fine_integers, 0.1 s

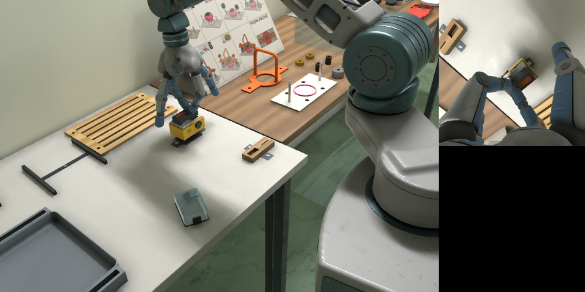R 623 -169 92, -13 6 -99, 98 -17 -13, 5, tips 0 -14 155, 98 0 156, 0 10 153, -97 0 155. Base. Camera 41 560 648, 45 -66 -60, -85 -53 -6
62349,-16915,9225,-23062,-19385,877,526,0,-1406,15478,9780,0,15556,0,1020,15289,-9712,0,15547,0,0,0

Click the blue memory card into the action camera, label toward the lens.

62346,-16919,9234,-23061,-19385,878,1429,0,-1806,15678,11481,0,14556,0,1720,15589,-11112,0,14747,-2,0,-1
